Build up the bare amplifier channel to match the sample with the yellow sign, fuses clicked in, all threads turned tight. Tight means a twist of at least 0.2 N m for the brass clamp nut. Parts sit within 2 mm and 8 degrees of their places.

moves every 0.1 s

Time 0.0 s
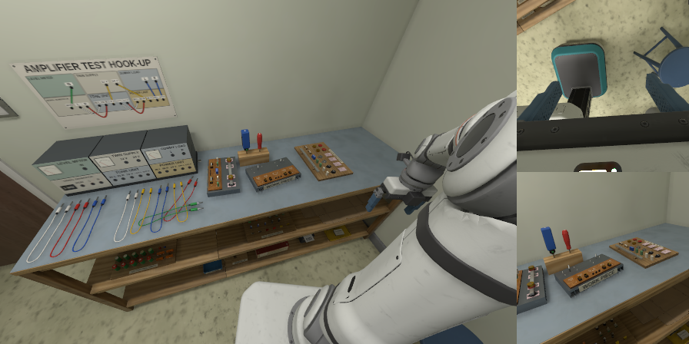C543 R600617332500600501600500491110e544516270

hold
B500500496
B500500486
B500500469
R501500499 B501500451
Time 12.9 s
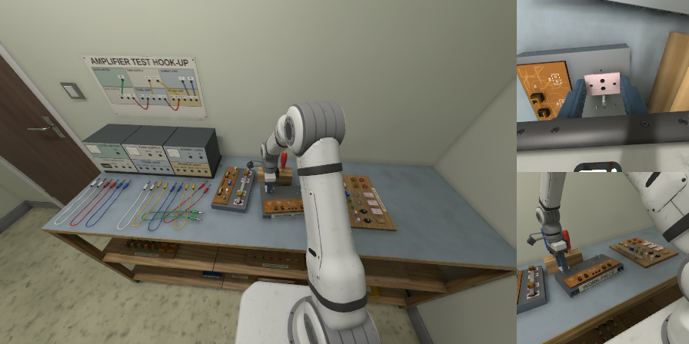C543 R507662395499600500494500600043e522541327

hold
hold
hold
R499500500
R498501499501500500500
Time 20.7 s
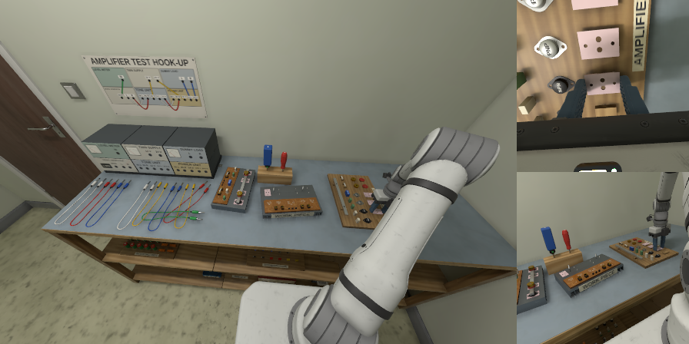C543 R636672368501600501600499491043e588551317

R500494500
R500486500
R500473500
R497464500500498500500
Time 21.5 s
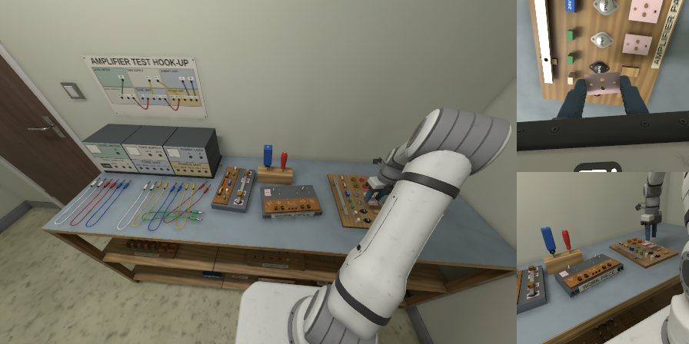C543 R620654372501600501599499516043e576540313

R446499513500477501500
R446500513500477501500
R446499512500477500500
R446500513500476500500
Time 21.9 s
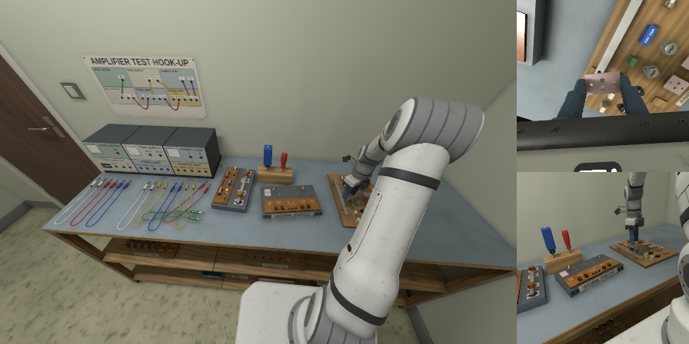C543 R596654378501600501587499549043e564536314

R446500513500476501500
R446500513500477501500
R446499513500477501500
R446499513500476501500
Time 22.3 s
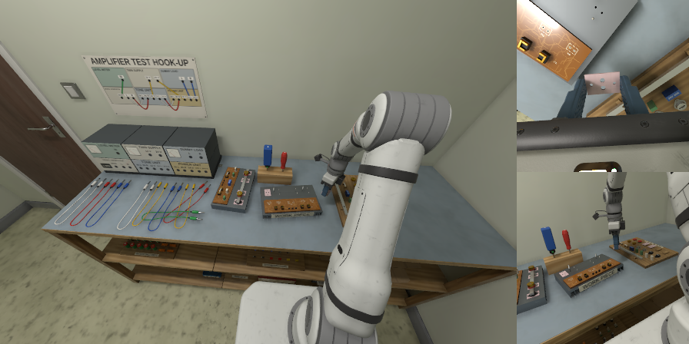C543 R572654384500600500564499577043e553534316

R446500513500477501500
R446500513500477501500
R446500512501477500500
R446500512501477500500
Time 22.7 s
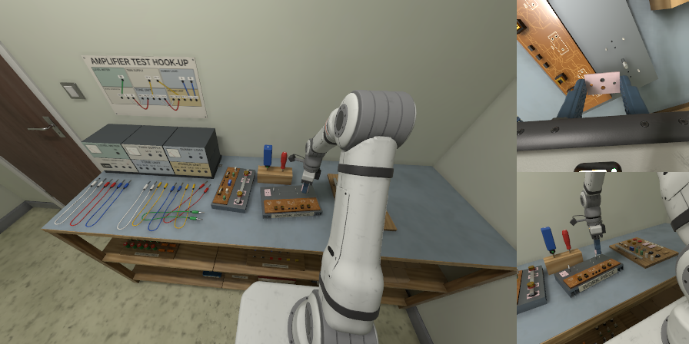C543 R548654389500600501533499594043e542534319

R447500513500476501500
R448501514500477501500
R452511512500479501500
R458521509500482500500
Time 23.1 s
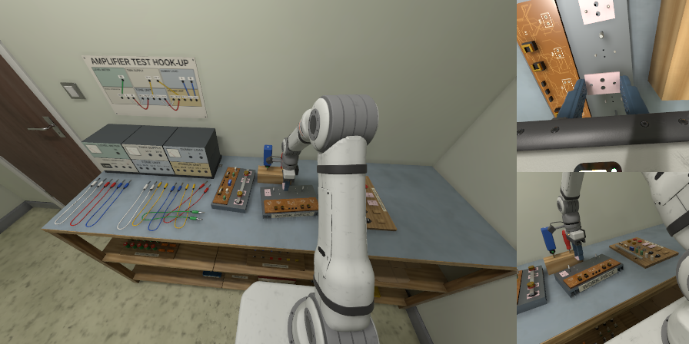C543 R526657395500600500500500600043e532537324

R475524506500489500500
R491522502
R499514500
R500506499
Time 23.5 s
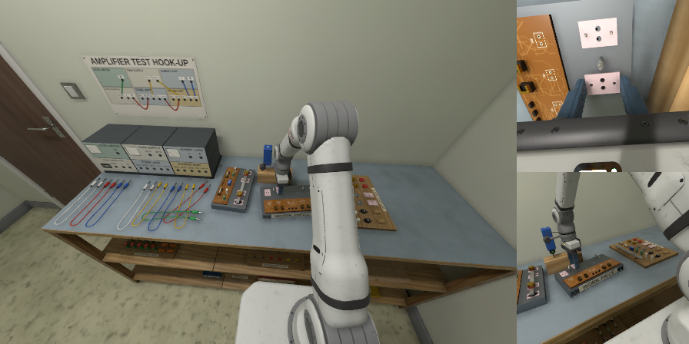C543 R521665396500600500494500600043e528542329

hold
R501500500
R501500500
hold
hold
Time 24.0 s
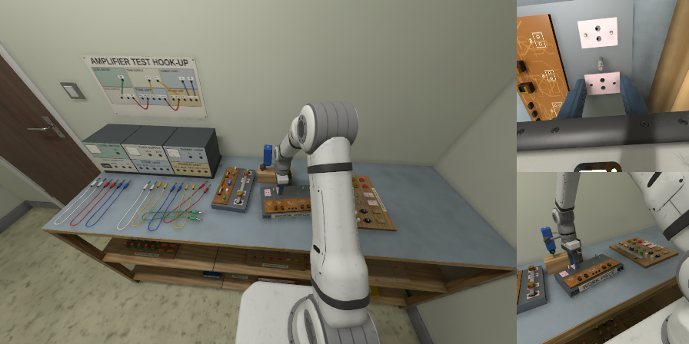C543 R522665396500600500494500600043e529542329

R500501500
R500502500
R500504500
R500506500
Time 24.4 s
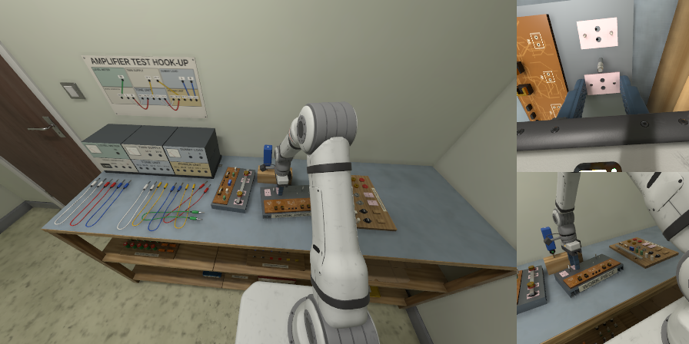C543 R522666396500600501494499600043e529543330

R500508500
R500507500
R500505499
hold
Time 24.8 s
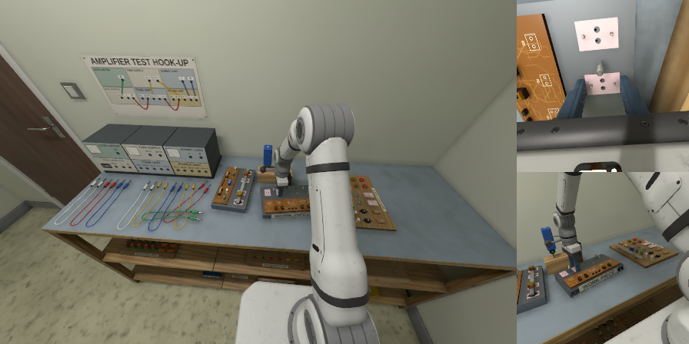C543 R522669396500600501494499600043e528544331

hold
R500501500500499500510
hold
hold
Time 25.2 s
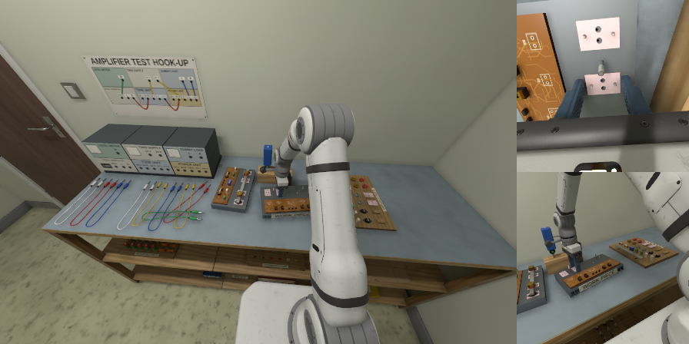C543 R522669396500600501493499600048e528544331

hold
hold
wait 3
R500493500
R500485500
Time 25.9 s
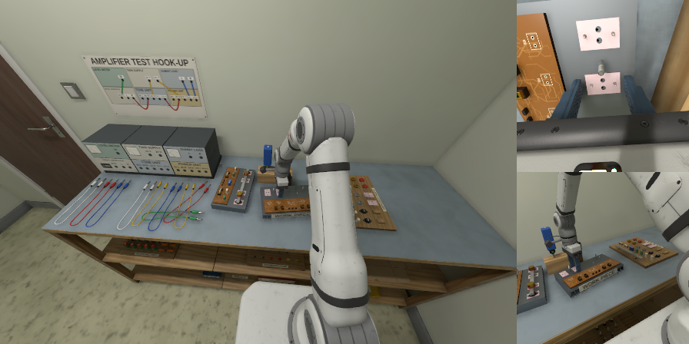C543 R522668396500600501493499600053e528543330

R501473500500501500500
R506465500500503500503
R523471497500510500500
R540482495500517500500
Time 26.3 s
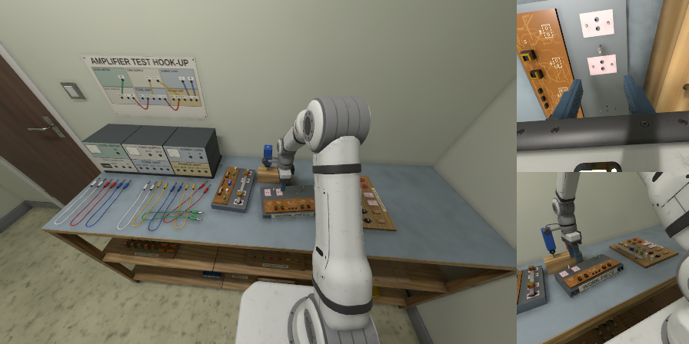C543 R524657396500600501497499600053e531537324

R550492494500521500500
R553498493500523500500
R554500493500523500500
R554500493499523499500
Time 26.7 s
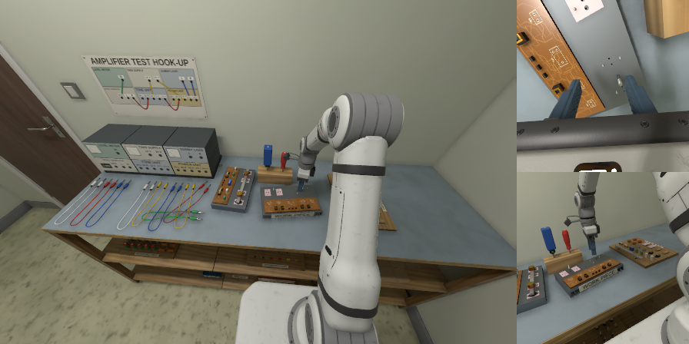C543 R549654392499600501533499594056e542535321

R554500493499523499500
R553500493500523500500
R553500492500523500500
R554500493500523499500
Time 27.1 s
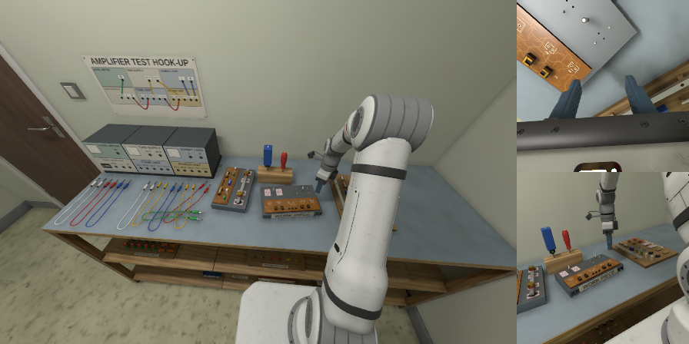C543 R572654389499600501564500577056e553536320

R554500493500523499500
R553500493499523499500
R553500493499523500500
R553500493500523500500
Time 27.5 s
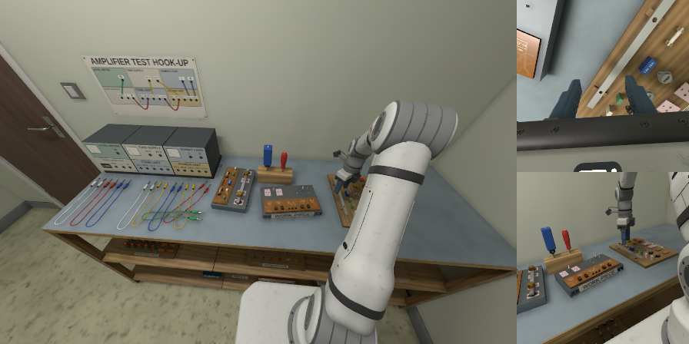C543 R596654386500600500587501550056e564539320

R554500493500523499500
R554500493500523499500
R553500493500523499500
R553502493500522499500
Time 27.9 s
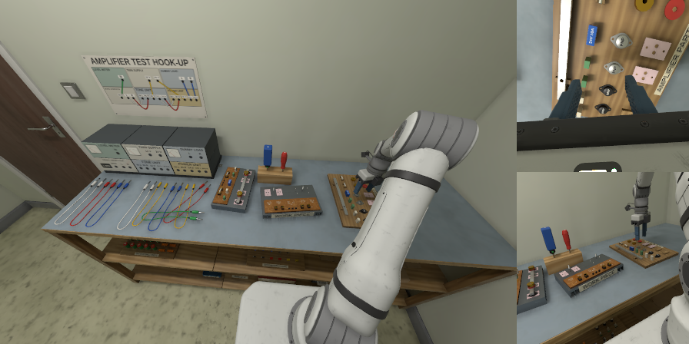C543 R617654384500600500598500521056e576544319

R548511494500520500500
R540520495500518500500
R524523497500511499500
R509521499
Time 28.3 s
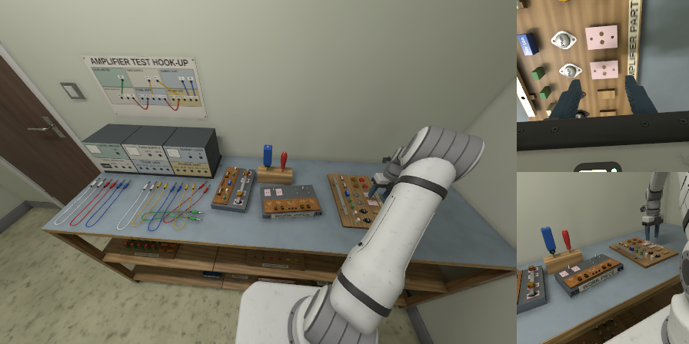C543 R636661381500600500600500492056e586553321

R501513500
R500506500500500500500
hold
hold
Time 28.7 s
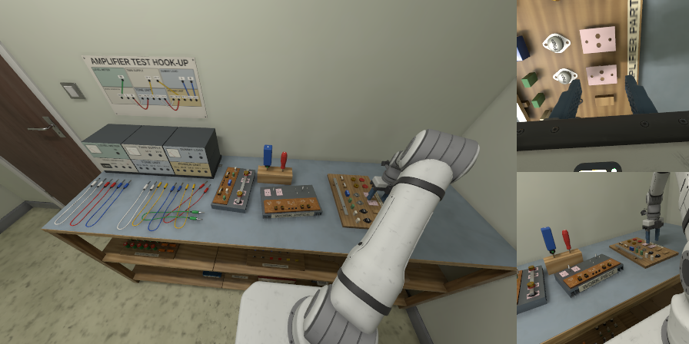C543 R637665381500600500600500491056e587555322

hold
R499505500
R499510500
R499513500501500499500
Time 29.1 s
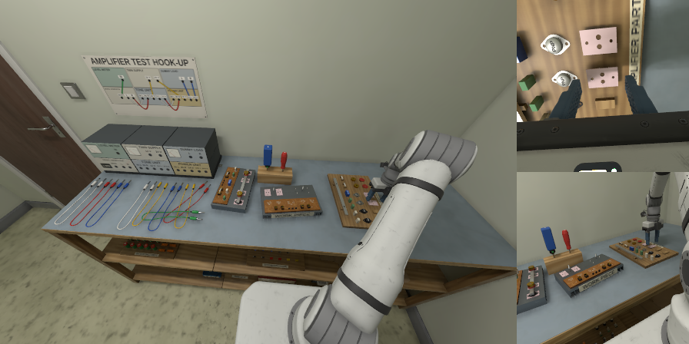C543 R637668381500600500600500491056e588556323

R500513499
R500510499
R500507500
hold
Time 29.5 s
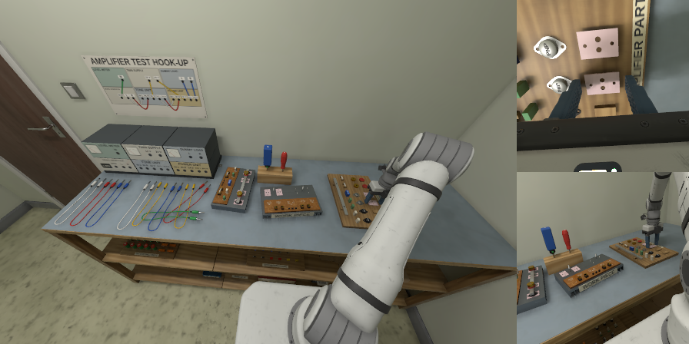C543 R637672381501600501600499491056e588557323

hold
R500500500500500500482
hold
hold
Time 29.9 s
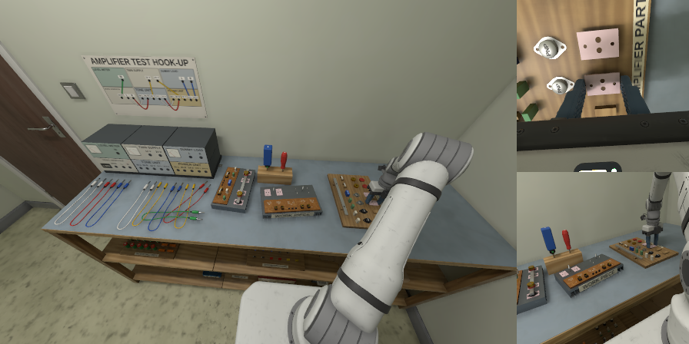C543 R637672381501600501600499491044e588558324

hold
hold
hold
R500494500500500500494
R500487500
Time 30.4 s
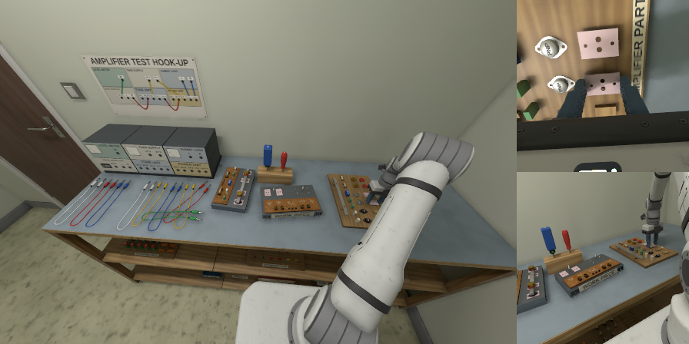C543 R637671381501600501600499491043e588557323

R500476500
R498468500500501500500
R487466502500506500500
R474469504500511500500
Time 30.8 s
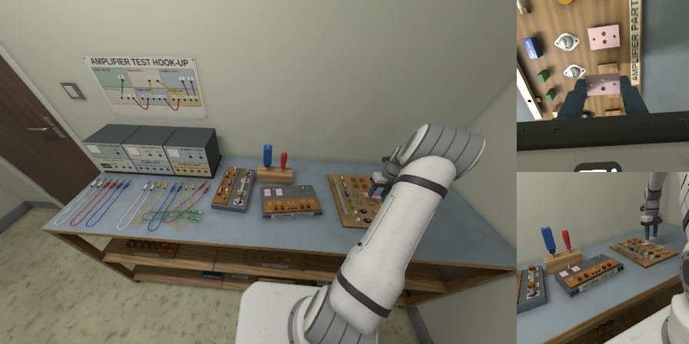C543 R634659381501600501599499487043e584551320

R461480507499516500500
R453493508499521501500
R450499509500522501500
R449500509500522500500
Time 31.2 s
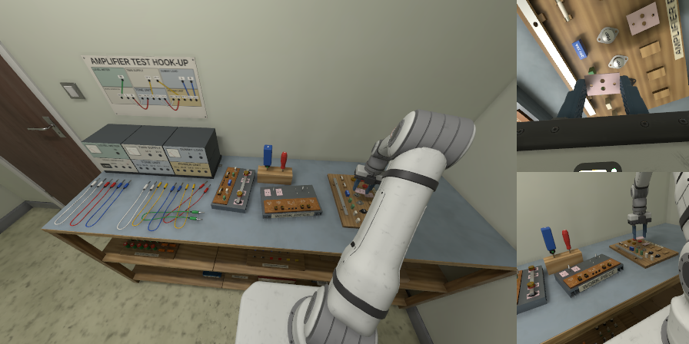C543 R615654385501600500592500460043e573543320

R449499508500523500500
R450500509500523501500
R450500509500522501500
R449500509500522500500
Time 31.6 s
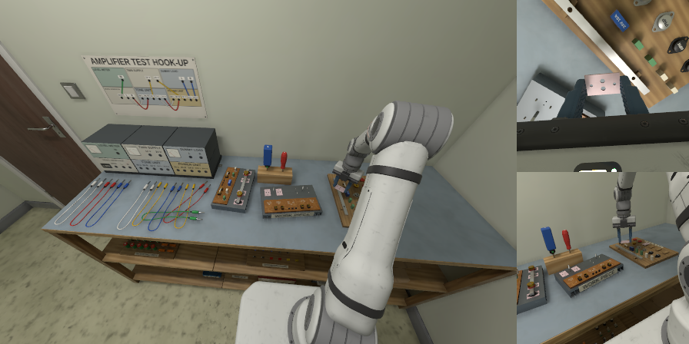C543 R593654389500600500573500431043e562540321

R449499508500523500500
R449499508500523501500
R450500509501522501500
R450500509501522501500
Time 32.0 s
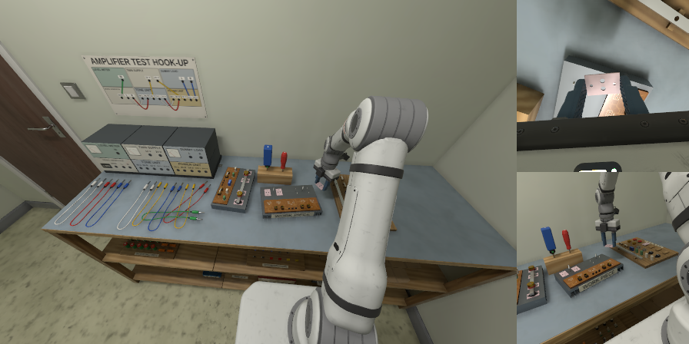C543 R571654393500600500545500411043e552538322

R449500509500523501500
R450502509500522500500
R457513508500519500500
R465523506500516501500
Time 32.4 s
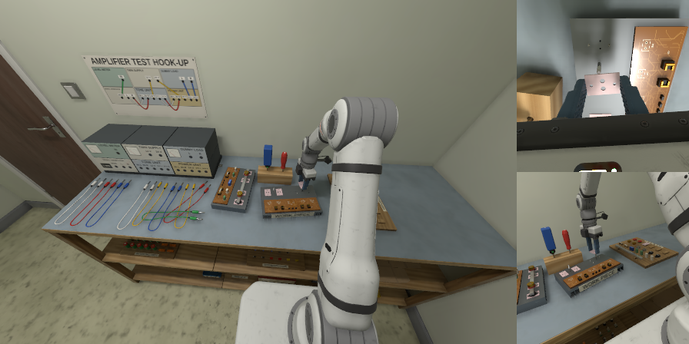C543 R548658397500600500512500401043e542538325

R480525503500509501500
R493520501501503500500
R500512500
R500506500
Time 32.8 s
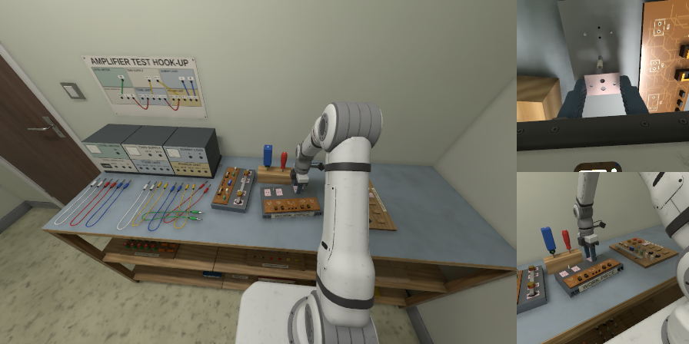C543 R544665397500600501506501400043e540542330

R500502500
hold
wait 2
R501500500
R501502500
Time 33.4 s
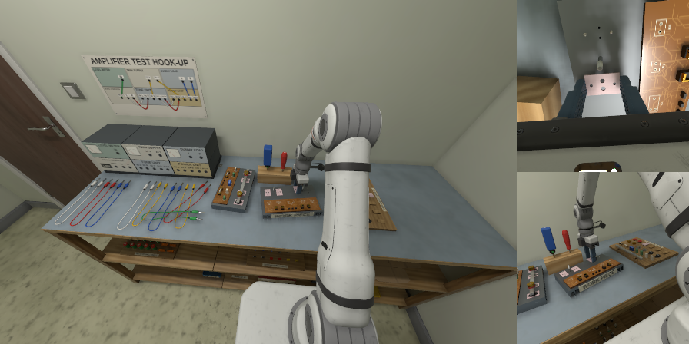C543 R544666397500600501506501400043e540543330

R501505500
R500506500
R500507500
R500507499
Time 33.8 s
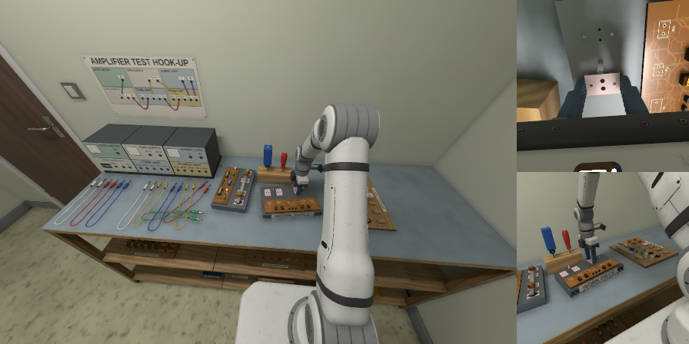C543 R544668397500600501506501400043e540544331

hold
R500501500
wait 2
R500501500500500500510
hold
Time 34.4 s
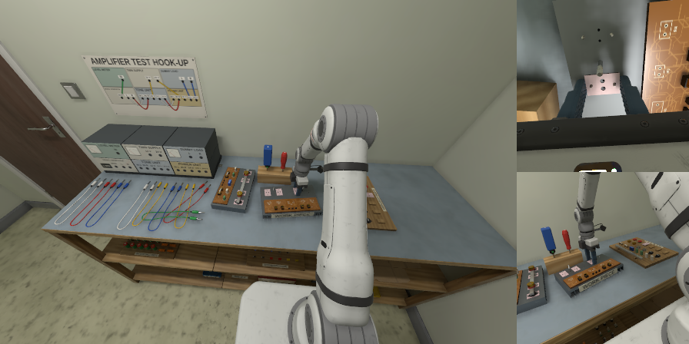C543 R544669397500600501506501400043e540544332

hold
hold
hold
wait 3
R500494500
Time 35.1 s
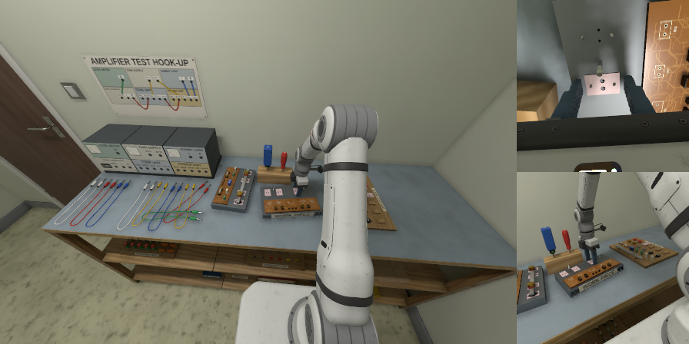C543 R544669397500600501506501400053e540544332

R500485500
R501472500
R505465500500498500503
R522470499500490500500
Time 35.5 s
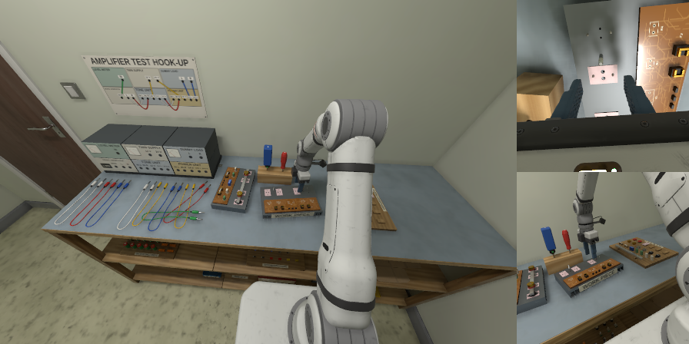C543 R545658397500600501507501400053e540539326

R541482498499482501500
R552493498499478501500
R554498498500476500500
R554499497500476499500
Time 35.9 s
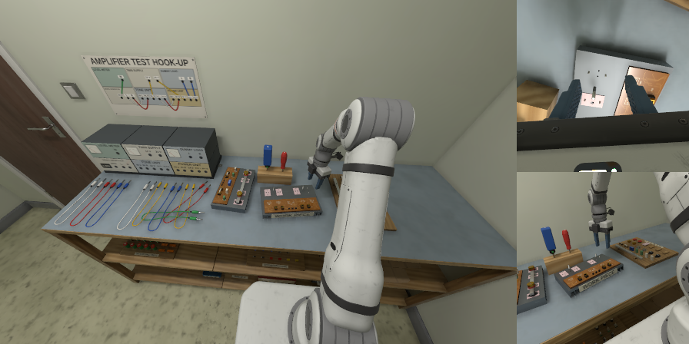C543 R566654396499600500538501407056e550539324

R555500497500476500500
R555501498500476500500
R555501498500476499500
R555500498500476499500
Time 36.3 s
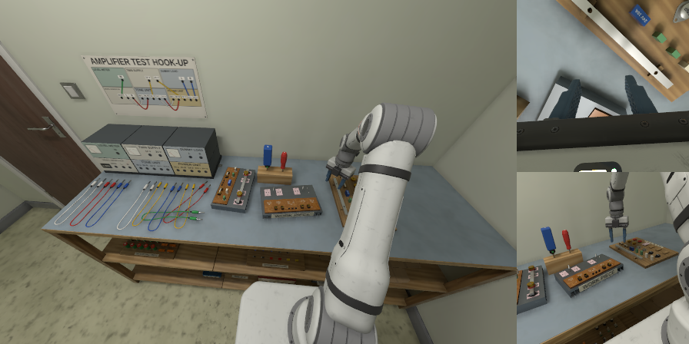C543 R590654395499600500568501427056e561542325

R555500498500476500500
R555500498500476500500
R554500498500476500500
R554500497500476499500
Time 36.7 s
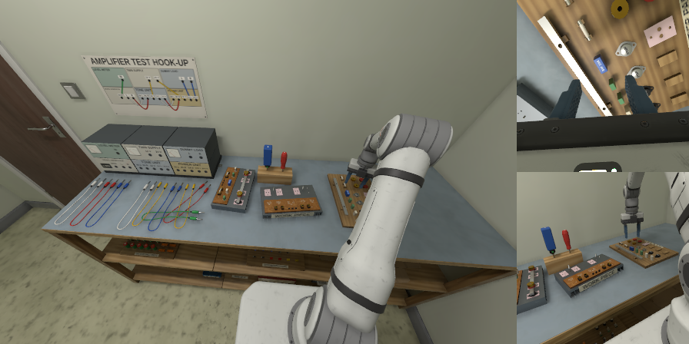C543 R614653394499600500590501456056e574549325

R554502497500476499500
R549511498500478500500
R541521499501482500500
R525524500501489499500
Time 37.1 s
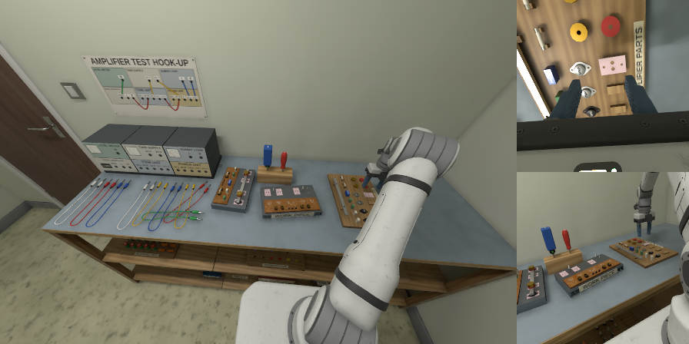C543 R635658394499600500599501487056e585559327

R509521499500496499500
R501513500
R500506500
R500502500
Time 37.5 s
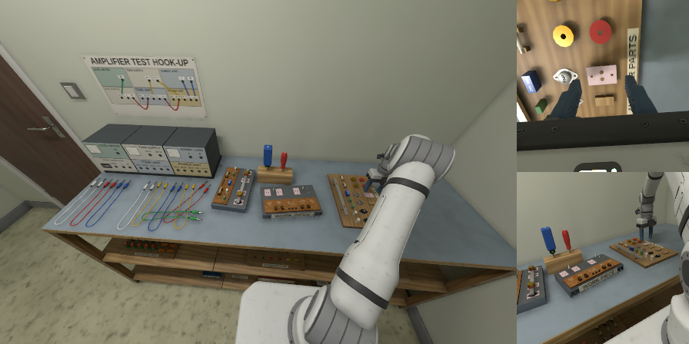C543 R638665393500600500600500491056e588563328

hold
hold
R499505500
R499509500
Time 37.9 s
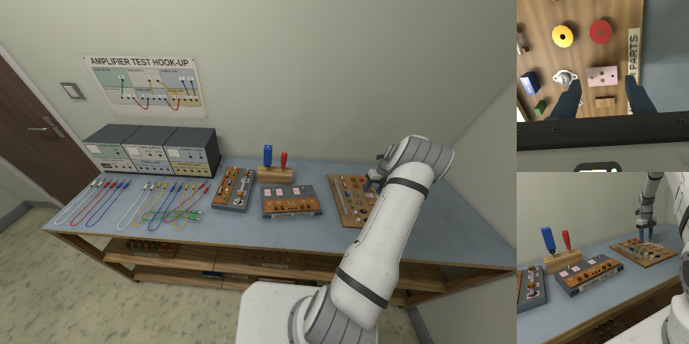C543 R638666394500600500600500491056e588563329

R499512500501499500500
R500512499
R500510499
R500507500
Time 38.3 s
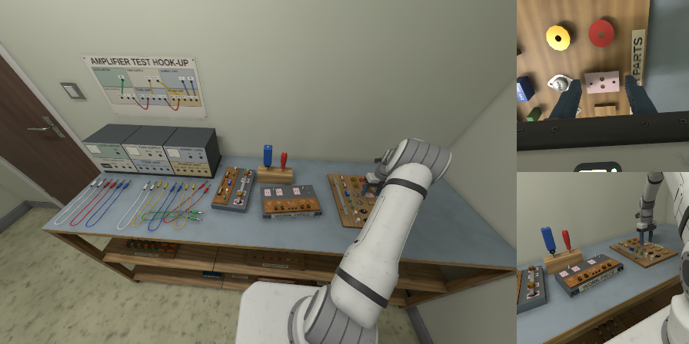C543 R638671393500600501600500492056e589565330

R499504500
hold
hold
R500500500500500499482
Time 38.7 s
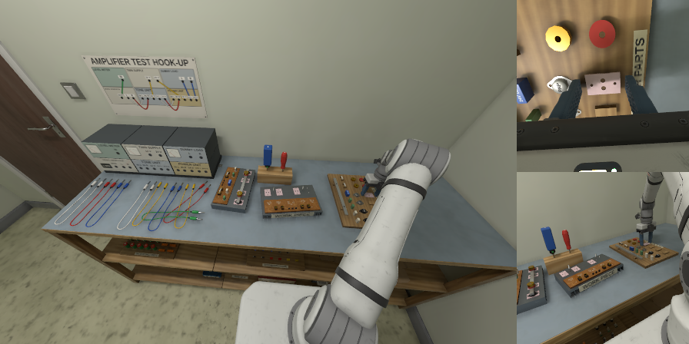C543 R638672393500600501600500492056e589566330

hold
hold
hold
hold
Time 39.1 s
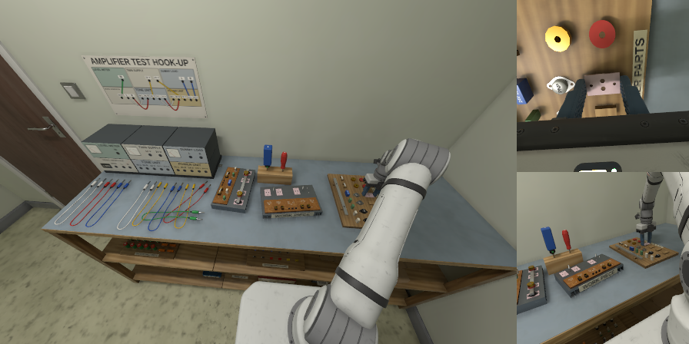C543 R637672393501600501600499492043e589565330

hold
R500499500500500500494
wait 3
R500494500
R500486500
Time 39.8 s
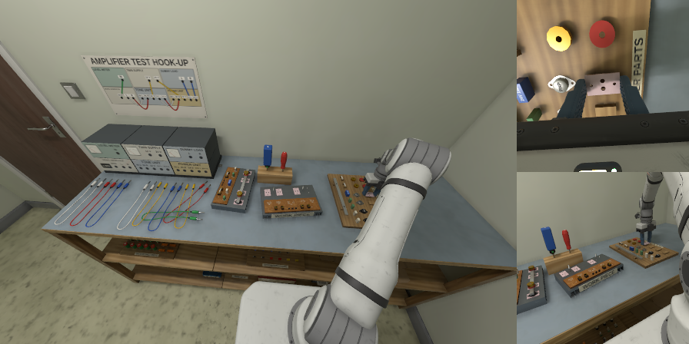C543 R637670393501600501600499492043e588565330

R500474500
R497465500500502500500
R483465500500509501500
R467471501500517501500
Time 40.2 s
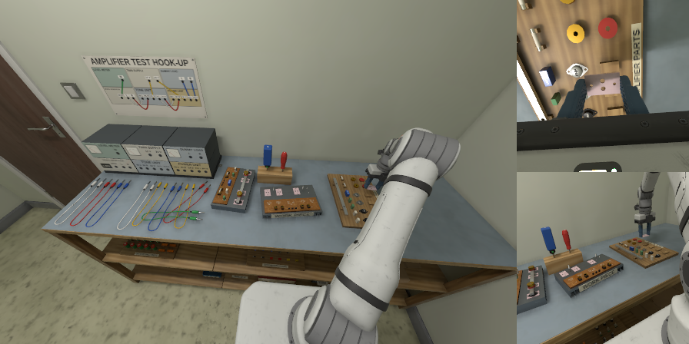C543 R632656394500600501598500482043e584558327

R455483503499524500500
R448494503499527500500
R445500503500528500500
R445500503500529501500
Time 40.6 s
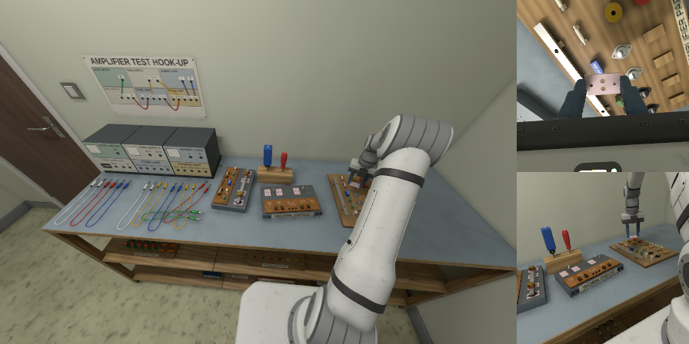C543 R610654395501600500583499445043e573548325

R445499503500529501500
R446499503500529501500
R445500503500529500500
R445499503500529500500
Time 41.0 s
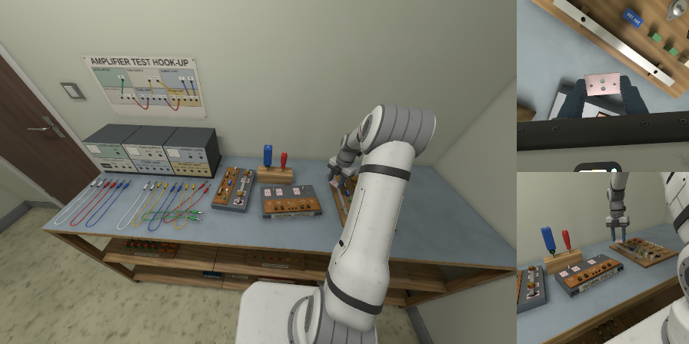C543 R589654396500600500556500417043e561542325

R446499504500528501500
R447501503500528501500
R451512502500526500500
R459521502500522500500
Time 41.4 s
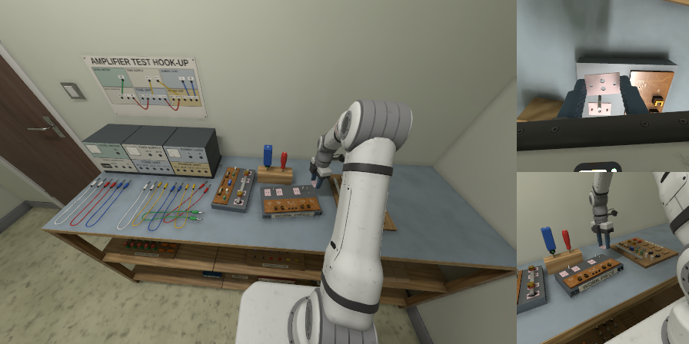C543 R564657398500600500514500401043e550540326

R476525501500513501500
R492521501501505501500
R499514500
R500506500
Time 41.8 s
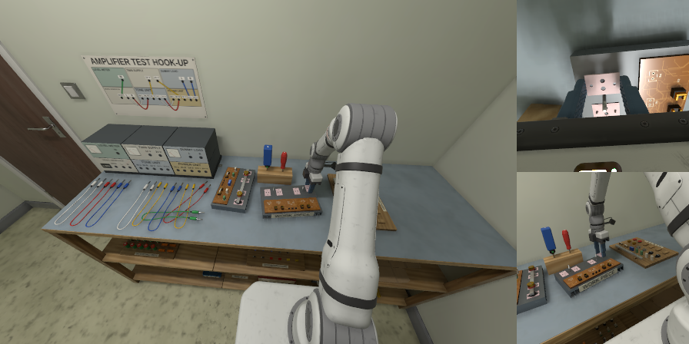C543 R559665398499600501506501400043e548544330

R500502500
hold
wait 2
R500501500
R500502500
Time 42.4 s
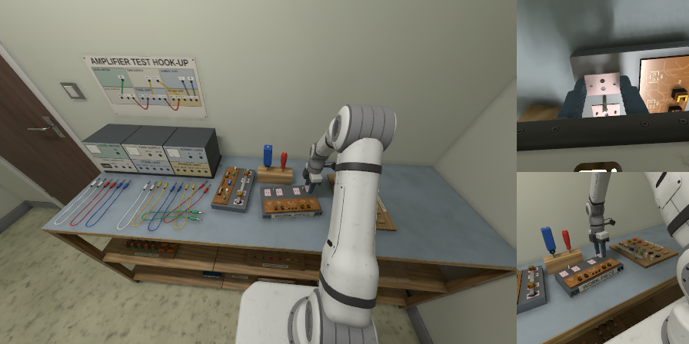C543 R559665398499600501506501400043e548544330

R500505500
R500506500
R500507500
R500507500
